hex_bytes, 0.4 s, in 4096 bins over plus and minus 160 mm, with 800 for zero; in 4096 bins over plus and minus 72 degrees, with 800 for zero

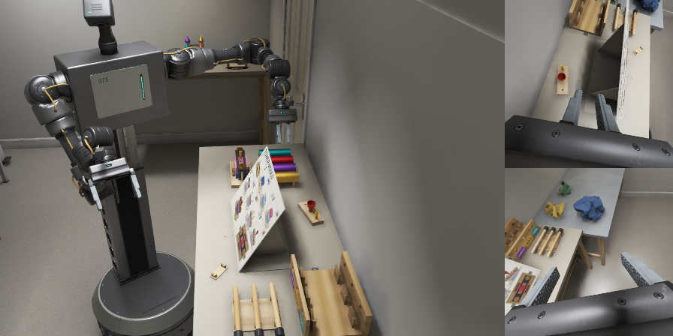R -394 771 1060, 38 68 -63, -86 0 -51, 106. L 127 810 1520, 6 80 -60, -99 0 -11, 24. Base. Camera 1968, 0 53 85, 100 0 0

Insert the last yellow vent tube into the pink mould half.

80080080080080080008977556EBCD82E7E47C5C7A800800800
